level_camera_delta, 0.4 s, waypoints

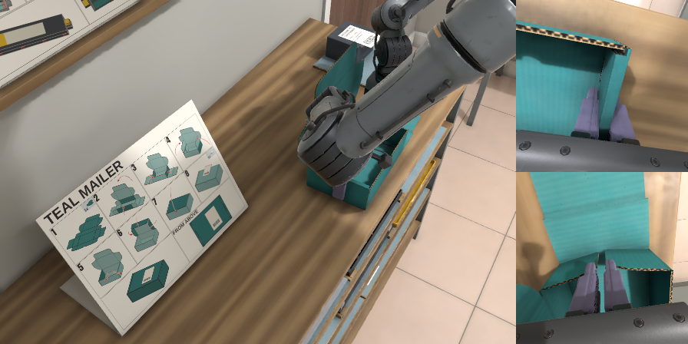R 314 946 1107, -1 100 1, 85 1 -52, 12. L 193 992 890, -2 100 -2, -52 -2 -85, 13. Base. Camera 1872, -1 72 69, 100 1 0

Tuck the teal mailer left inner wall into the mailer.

R501500500500500500503 L502501502502500499487 B500500500
